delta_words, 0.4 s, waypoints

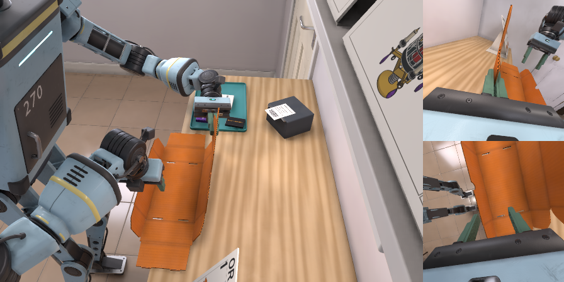R -160 697 597, 9 93 34, 99 -5 -11, 63. L 11 682 796, 6 13 -99, -99 -8 -7, 2. Base. Camera 811, 0 67 74, 100 0 0

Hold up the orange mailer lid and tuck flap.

R right 64 up 75 near 52 tipnear 16 cw 1 tipright 3 open 8 L down 2 near 1 tipaway 0 close 2 B500500500
